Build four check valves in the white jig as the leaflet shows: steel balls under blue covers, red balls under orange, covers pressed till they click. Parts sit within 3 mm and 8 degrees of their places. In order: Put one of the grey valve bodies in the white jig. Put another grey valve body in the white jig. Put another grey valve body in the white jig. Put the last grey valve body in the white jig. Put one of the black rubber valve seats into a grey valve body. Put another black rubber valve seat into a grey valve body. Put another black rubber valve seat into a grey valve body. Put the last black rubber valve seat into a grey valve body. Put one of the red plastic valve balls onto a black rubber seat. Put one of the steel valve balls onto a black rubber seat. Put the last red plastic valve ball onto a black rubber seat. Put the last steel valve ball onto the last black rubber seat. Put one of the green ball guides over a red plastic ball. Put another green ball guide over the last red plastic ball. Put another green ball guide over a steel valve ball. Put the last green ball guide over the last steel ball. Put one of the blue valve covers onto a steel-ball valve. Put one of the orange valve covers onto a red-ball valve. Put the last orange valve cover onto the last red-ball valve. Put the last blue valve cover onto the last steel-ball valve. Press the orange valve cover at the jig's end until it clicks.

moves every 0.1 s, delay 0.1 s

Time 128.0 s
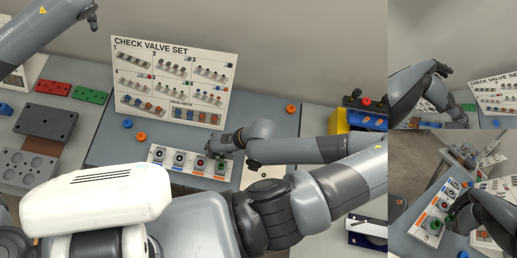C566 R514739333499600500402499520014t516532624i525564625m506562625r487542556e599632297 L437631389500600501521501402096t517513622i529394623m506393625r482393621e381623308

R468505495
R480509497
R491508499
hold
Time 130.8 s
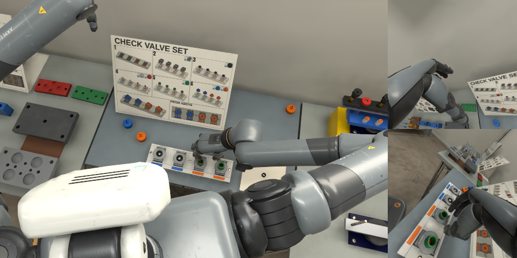C566 R509738334499600501402499517033t517522624i526572625m506571625r487542561e598638298 L437631389500600501521501402096t517513622i529394623m506393625r482393621e381623308

R541506515499497500500r500499505
R542509515499497499500
R543509515499497499500e502497495
R544510515500497500500e503503494
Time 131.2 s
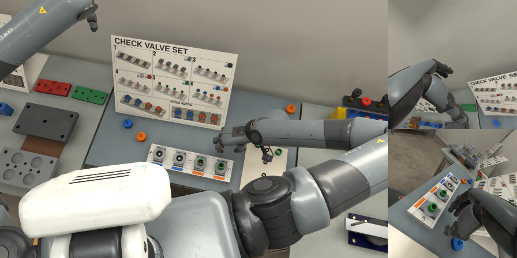C566 R528741341500600501401500513033t517522623i526571625m506571625r487541566e598627299 L437631389500600501521501402096t517513622i529394623m506393625r482393621e381623308

R544510514500497500500e501503498
R541510515500497500500e500506501
R538510515499497500500
R531510511499497500500
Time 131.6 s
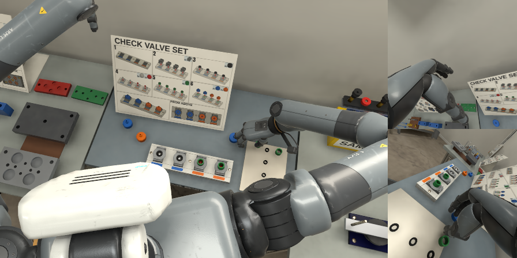C566 R547745347500600501400499509033t517522623i526571625m506571625r487541566e598629297 L437631388500600501521501402096t517513622i529394623m506393625r482393621e381623308

R521509508
R510506504
R504502500
hold
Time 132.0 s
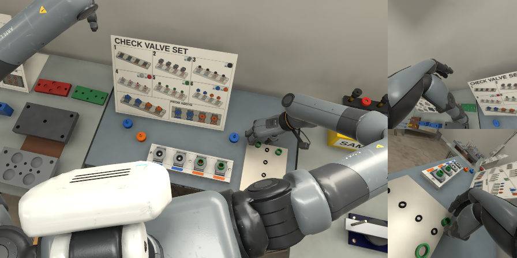C566 R555749350499600500400499507033t517522623i526571625m506571625r487541566e598633298 L437631389500600501521501402096t517513622i529394623m506393625r482393621e381623308

R500500500
Rt500501500i500499500m500498499
R500506500t500505500i500495500m500494499
R500513500
R500512500i500495500m500495500
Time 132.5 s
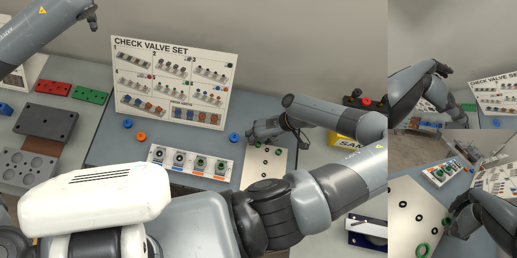C566 R555750350500600500400500507030t517523623i526570625m506569624r487541566e598633298 L437631389500600501521501402096t517513622i529394623m506393625r482393621e381623308

Rt500504500i500495500m500496500
Ri500495500m500496500
Rt500504500i499495500m500495500
Rt500504500i499494500m500496500
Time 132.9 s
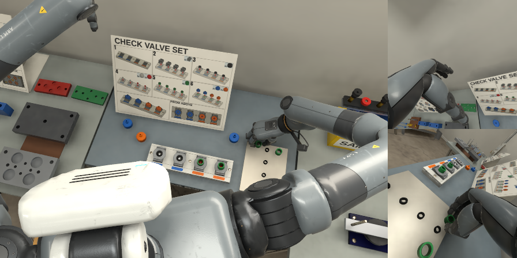C566 R555753350500600500400500507019t517528623i525564625m506563624r487541566e598636299 L437631389500600501521501402096t517513622i529394623m506393625r482393621e381623308

Rt500499500i500499500m500495500
Rt500504499i500498499m500499499
Rt501508498i500497499m500498499r500500497
R500497500t501510498i500497499
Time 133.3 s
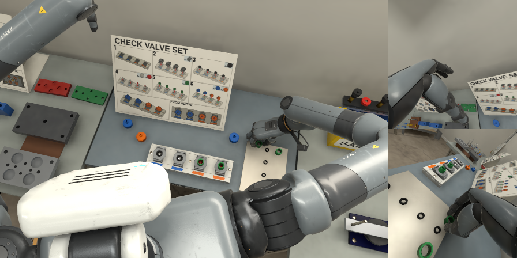C566 R555753350500600500400500507017t517527624i525561625m506560625r487541566e598636299 L437631389500600501521501402096t517513622i529394623m506393625r482393621e381623308

R499492499t501510498i500496499m500497499
R492487498t501508498i500494498r500500497
R481485496500501500500m500496498
R468487493500502500500r500500497
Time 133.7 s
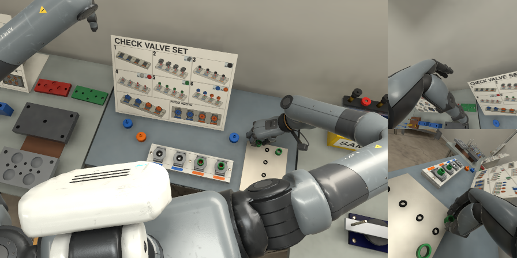C566 R553749350500600500400500507015t517530623i525562625m506561625r487541563e598633298 L437631389500600501521501402096t517513622i529394623m506393625r482393621e381623308

R457490490500502500500
R452492490500503500500i500495499r500500497
R452494490500503500500
R452494490500503500500e495502511
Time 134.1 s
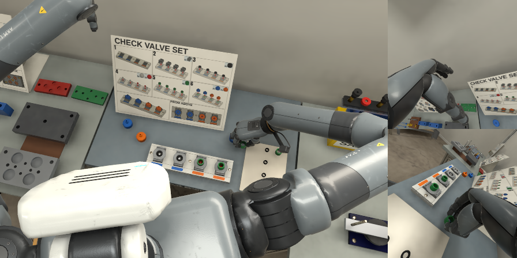C566 R537745347500600500401500511015t517529623i525561625m506560624r487541560e598631299 L437631389500600501521501402096t517513622i529394623m506393625r482393621e381623308

R451493490t500508498m500497499r500501498
R451493490501502501500
R450494489501503501500
R451494489500503500500r500501499
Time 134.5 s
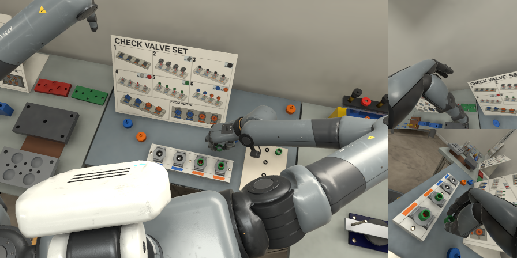C566 R515741342500600500401499513015t517529623i525561625m506561624r487541557e596634303 L437631389500600501521501402096t517513622i529394623m506393625r482393621e381623308

R452494490500503500500
R454496491501503500500
R456499492
R466504494501502501500
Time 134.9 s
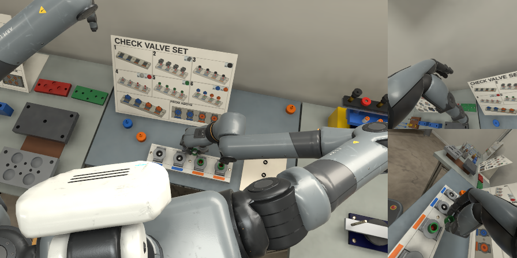C566 R494739337500600500402499518015t516529623i525561625m506561624r486542556e592649306 L437631389500600501521501402096t517513622i529394623m506393625r482393621e381623308

R480509496
R491508498
R497503498500500500500
hold
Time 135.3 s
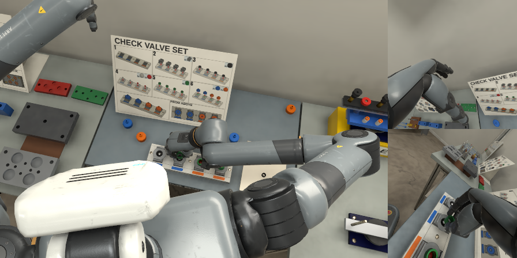C566 R483741335499600501402499520015t516529623i525561625m506561624r486542556e588660307 L437631389500600501521501402096t517513622i529394623m506393625r482393621e381623308

R500500500
hold
R499504500
R499508500
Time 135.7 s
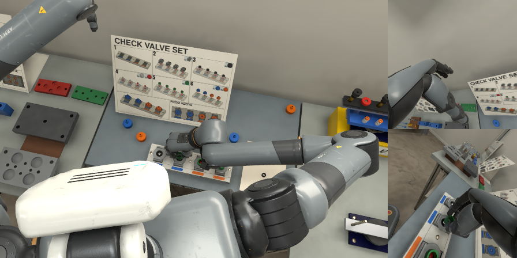C566 R483741335499600501402499520015t516529623i525561625m506561624r486542556e588660307 L437631389500600501521501402096t517513622i529394623m506393625r482393621e381623308

R499509500
R499507500
R500505500
R500504500
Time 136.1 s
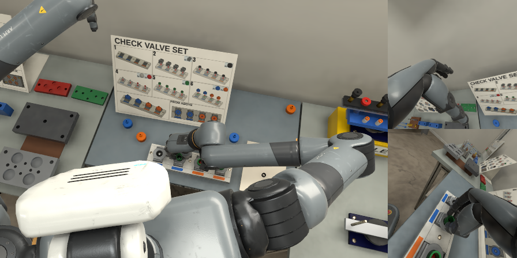C566 R483745335499600501402499520015t516529623i525561625m506561624r486542556e586662307 L437631389500600501521501402096t517513622i529394623m506393625r482393621e381623308

R500503499
hold
hold
hold
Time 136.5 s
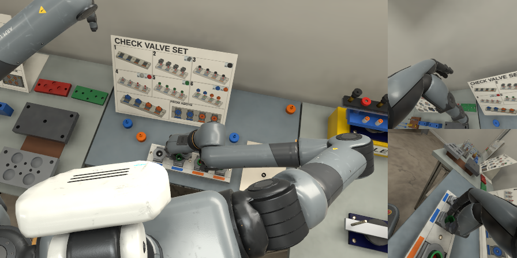C566 R483746335499600501402499520015t516529623i525561625m506561624r486542556e586663306 L437631389500600501521501402096t517513622i529394623m506393625r482393621e381623308

hold
Rt501505499i500497499m500498499
Rt500501500i500499500m500499500
Rt500499500i500501500m500501500
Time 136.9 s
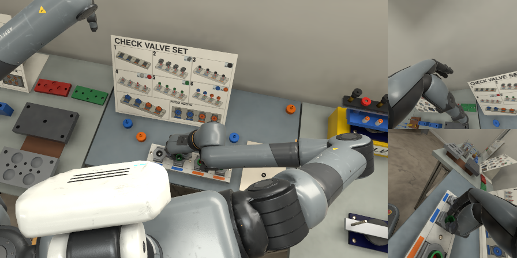C566 R483746335499600501402499520015t516529623i525561625m506561624r486542556e586663306 L437631389500600501521501402096t517513622i529394623m506393625r482393621e381623308

R500500500t500499500i500502500m500502500
R500496500t500498500i500502500m500503500
R502490500500501500500t500498500i500503500m500503500
R508485501500505500500t500494500i501509500m500508500r500499502
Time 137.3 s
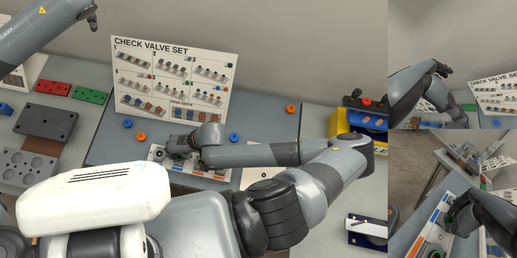C566 R483745335499600501402499520019t516527624i525563625m506563625r486542556e586663306 L437631389500600501521501402096t517513622i529394623m506393625r482393621e381623308

R518483501500510500500r500499505
R531488502500514500500t501497500m500506500r500500506
R543495503500516500500r500499505
R547501503500517500500r500499505
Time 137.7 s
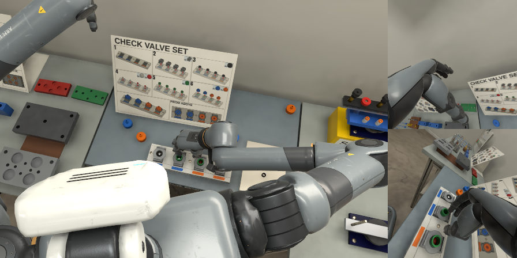C566 R493739336499600501407499536032t517522624i526572625m506571625r487542561e593657300 L437631389500600501521501402096t517513622i529394623m506393625r482393621e381623308

R547504503500517500500r500499504
R547505504500517499500
R547505504501517499500r500500502
R547505504501518500500
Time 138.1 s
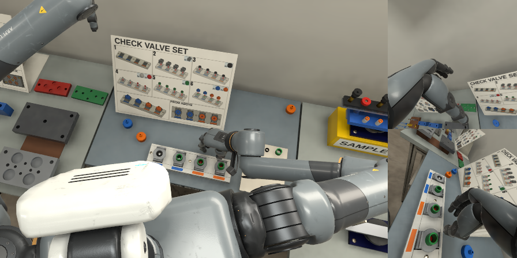C566 R514740338499600501419499559032t517523624i526572625m506571625r487541566e600648287 L437631389500600501520501402096t517513622i529394623m506393625r482393621e381623308

R547505503500518500500
R547505503500517500500
R546505504500517500500
R546505504500517499500
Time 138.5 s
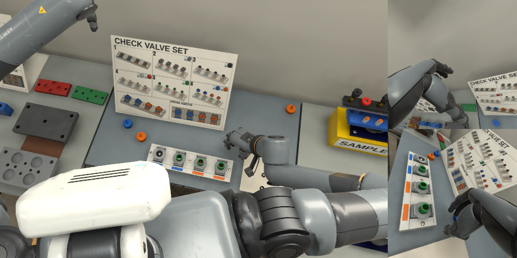C566 R532742339499600501435499576032t517523624i526572625m506571625r487540567e604642274 L437631389500600501521501402096t517513622i529394623m506393625r482393621e381623308

R547505504500517499500
R547505504500518500500
R547505504501518500500
R545506504501517499500
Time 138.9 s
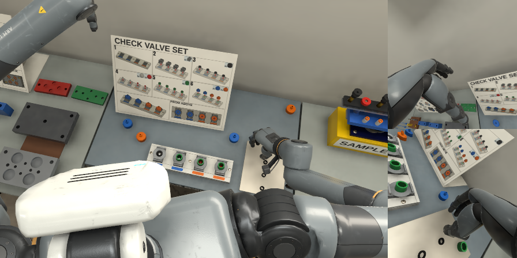C566 R556745341499600500460499592032t517523624i526572625m506571625r487541567e604641262 L437631389500600501521501402096t517513622i529394623m506393625r482393621e381623308

R541506504500515499500
R531506503500511500500
R520506502500508500500
R509504501
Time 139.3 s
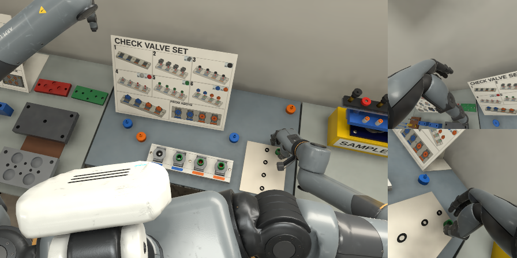C566 R572747343499600501480499598032t517523624i526572625m506571625r487540567e603643255 L437631389500600501521501402096t517513622i529394623m506393625r482393621e381623308

R502501500500502499500
hold
hold
R500508500t500503500i500495500m500497500
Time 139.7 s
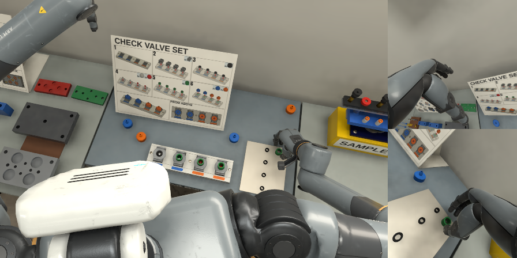C566 R573748343500600500483499598032t517523624i526572625m506571625r487540567e603645254 L437631389500600501521501402096t517513622i529394623m506393625r482393621e381623308

R500514500t500505500i499493500m500495500
R499510500t500505500m500495500
Rt500505500i499493499m500495500
Rt500504500i499493499m500495500
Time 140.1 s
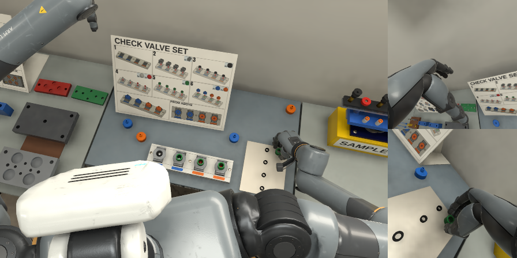C566 R573752343500600500482500598022t517527624i525565625m506567625r487541567e602648254 L437631389500600501521501402096t517513622i529394623m506393625r482393621e381623308

R500500500t500504500i499493500m500495500
R500500500t500499500i500499500m500495500
Ri500501500m500495500
Rt500503499i500496499m500499499
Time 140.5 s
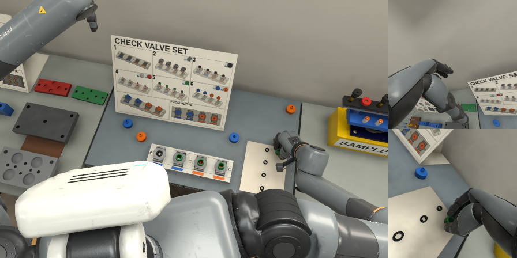C566 R573752343500600501482499598016t517528624i525561625m506562625r487541567e602649254 L437631389500600501521501402096t517513622i529394623m506393625r482393621e381623308

R500499500t500509498i499494499m500499499r500500498
R500495500i500495499m500500499r500500497
R498491500500499500500m500499499
R488488499500495500500t501507499i500496499m500498499r500500497
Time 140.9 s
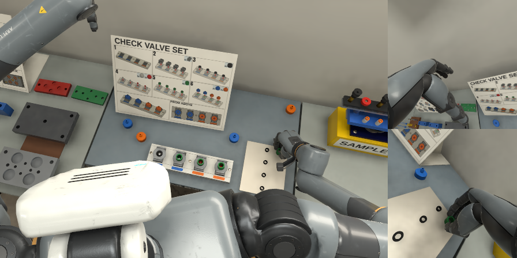C566 R573751343500600500482500598015t516529624i525560625m506562625r487541565e602648254 L437631389500600501521501402096t517513622i529394623m506393625r482393621e381623308

R476486499500491500500t502507499m500497499r500500497
R463489499500487500500e504489518
R454493498500485500500i500495498r500500497
R450494498500485500500r500501498
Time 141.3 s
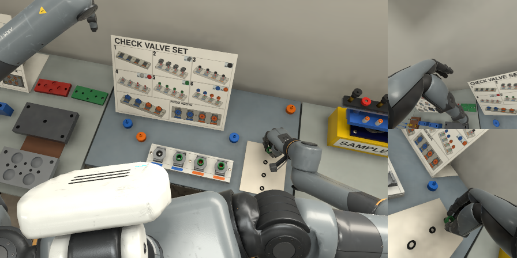C566 R560746342500600501467499594015t517529624i525561625m506561624r487541562e604643258 L437631388500600501521501402096t517513622i529394623m506393625r482393621e381623308

R450495498500485500500t501508498i500494498r500501498
R451495498500484500500t501509498r500501498
R451495499500484500500m500497499r500501498
R450495499499485501500r500501498
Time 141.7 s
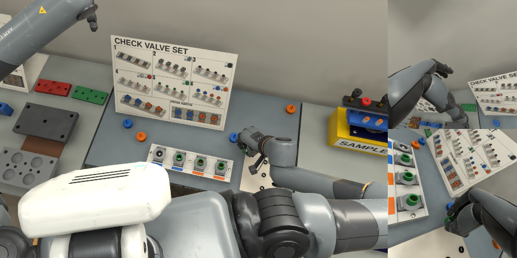C566 R538743342500600501446499584015t517529624i525560625m506561624r487542559e604644268 L437631389500600501521501402096t517513622i529394623m506393625r482393621e381623308

R450495498499485501500r500501498
R451495498500484500500
R450495499500484500500
R449495499500484501500
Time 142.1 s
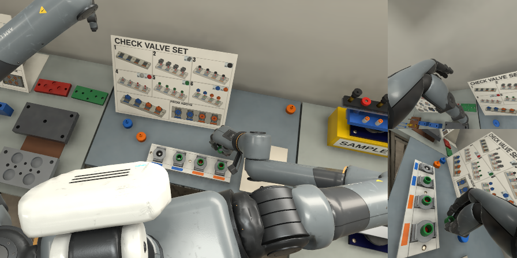C566 R516741341500600501428499569015t517529624i525560625m506561624r486543557e602650281 L437631389500600501521501402096t517513622i529394623m506393625r482393621e381623308

R450495498500484501500e484520532
R450495498499485501500e481519534
R449495499499485501500
R449495499500484500500
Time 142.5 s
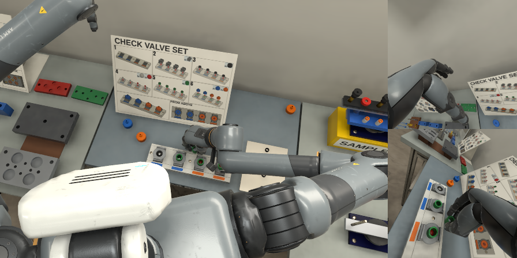C566 R494739340499600501413499550015t517529624i525560625m506561624r486543557e595659294 L437631389500600501521501402096t517513622i529394623m506393625r482393621e381623308

R450496499500485500500
R453498499500486501500
R458501499500487501500
R470506500500490501500
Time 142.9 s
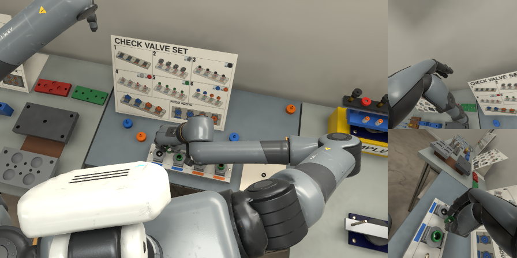C566 R472738339499600501404499529015t517529624i525560625m506561624r486543557e582668309 L437631389500600501521501402096t517513622i529394623m506393625r482393621e381623308

R483509500500493501500
R493506499
R498501500500499500500
R501500500
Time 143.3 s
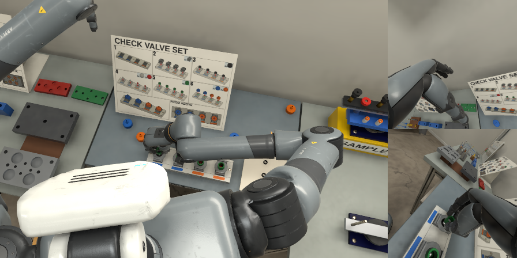C566 R465741339499600501402499520015t517529624i525560625m506561624r486543557e575671314 L437631389500600501521501402096t517513622i529394623m506393625r482393621e381623308

hold
hold
hold
R499505500
R498509499
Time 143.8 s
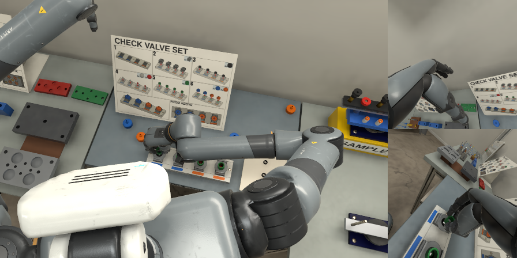C566 R465741339499600501402499520015t517529624i525560625m506561624r486543557e575671314 L437631389500600501521501402096t517513622i529394623m506393625r482393621e381623308

R498509499
R499506500
R500505500
R500504500
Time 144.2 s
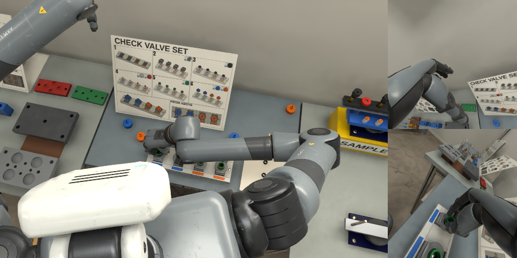C566 R465745339499600501402499520015t517529624i525560625m506561624r486543557e574673314 L437631389500600501521501402096t517513622i529394623m506393625r482393621e381623308

R500503500
hold
hold
hold
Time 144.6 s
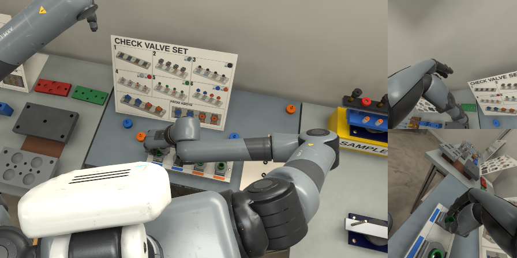C566 R465746339499600501402499520015t517529624i525560625m506561624r486543557e573673314 L437631389500600501521501402096t517513622i529394623m506393625r482393621e381623308

hold
hold
Rt501506499i500496499m500498500
R500500500500499500500t500502500i500499500m500499500
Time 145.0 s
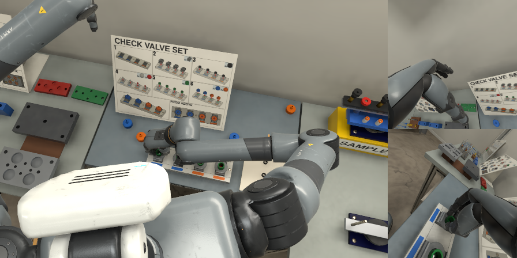C566 R465746339499600501402499520015t517529624i525560625m506561624r486543557e573673314 L437631389500600501521501402096t517513622i529394623m506393625r482393621e381623308

Rt500499500i500501500m500501500
R500500500500501500500t500499500i500501500m500502500
R500495500t500498500i500502500m500502500
R499489501t500497500i500503500m500503500
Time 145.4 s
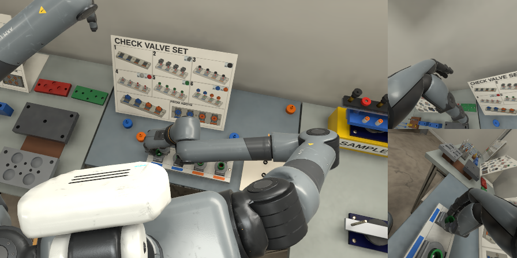C566 R465746339499600501402499520017t516528624i525562625m506562625r486543557e573673314 L437631389500600501521501402096t517513622i529394623m506393625r482393621e381623308

R492484508t500494500i501508500m500506500r500499502
R482484517t500490500i501512500m500511500r500499505
R472491528t500491500i501513500m500512500r500499505e473497524
R464500536t500494499r500499505
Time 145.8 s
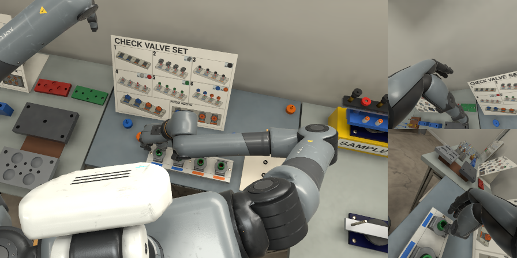C566 R461740343499600501402499520030t516522624i525569625m506568625r487542558e571672317 L437631388500600501521501402096t517513622i529394623m506393625r482393621e381623308

R461505540r500499505
R461507539r500499505
R463507537
R467507534
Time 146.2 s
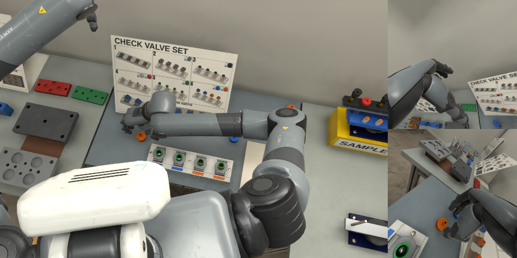C566 R445742359500600500402500520044t516517623i526577625m506577625r487541565e553672328 L437631389500600501521501402096t517513622i529394623m506393625r482393621e381623308

R475507526
R484508517
R492505508
R498501503
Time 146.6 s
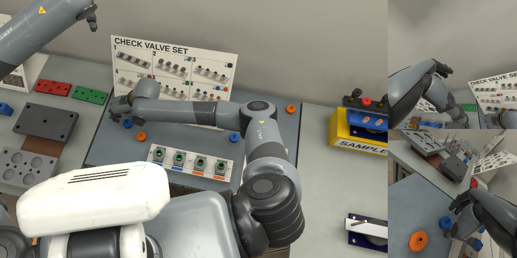C566 R433745370500600500402500520044t516517623i526578625m506577625r487540567e537672332 L437631389500600501521501402096t517513622i529394623m506393625r482393621e381623308

hold
hold
R500515500t501503500i500496499m500497499
R500528500t501505500i499493499m500494499
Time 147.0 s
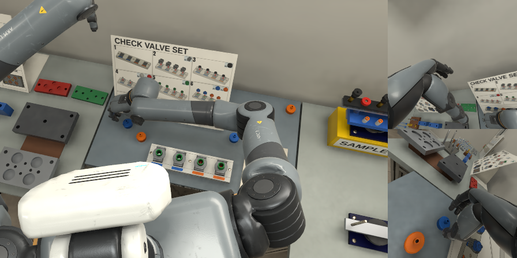C566 R433745371500600501402499520044t516517623i526578625m506577625r487540567e536672332 L437631389500600501521501402096t517513622i529394623m506393625r482393621e381623308

R500522499m500495500
Rt500504500i500496500m500496500
Rt500503500i500496500m500496500
Rt500503500i500496500m500495500
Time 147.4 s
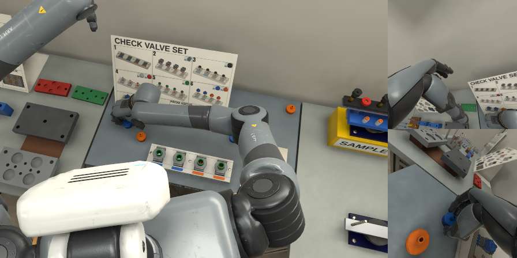C566 R433753371500600501402500520034t517521623i526571624m506572624r487540567e533675330 L437631389500600501521501402096t517513622i529394623m506393625r482393621e381623308

Rt500503500i500496500
Rt500499500i500501500m500496500
Rt501513497i500495499m500495498r500500499
R500499500t502528492i499488496m500489495r500500497
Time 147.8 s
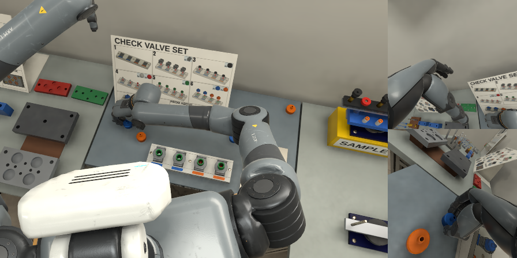C566 R433753371500600501402499520030t517521624i525569625m506568625r487540567e533675330 L437631389500600501521501402096t517513622i529394623m506393625r482393621e381623308

R500496500t503531490i499486496m500488495
R500490499t502525492i499487496m500489495r500500497
R502481497t503526492i499486496m500487495r500500497e511491505
R506474493
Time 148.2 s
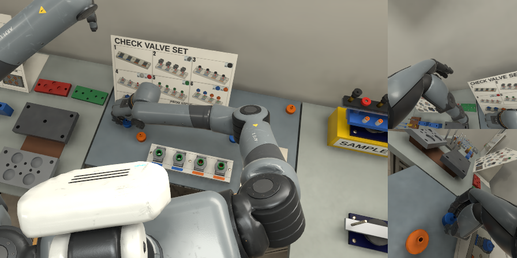C566 R433751371500600501402499520026t516525623i525568624m506567624r487541564e534674331 L437631389500600501521501402096t517513622i529394623m506393625r482393621e381623308

R517475484t504528491i499485496m500486495r500500497
R527480474t505531489i499484495m500485494r500500497
R533487468t505535486i499482494m500483493
R534493466t505536486i498481494r500501497
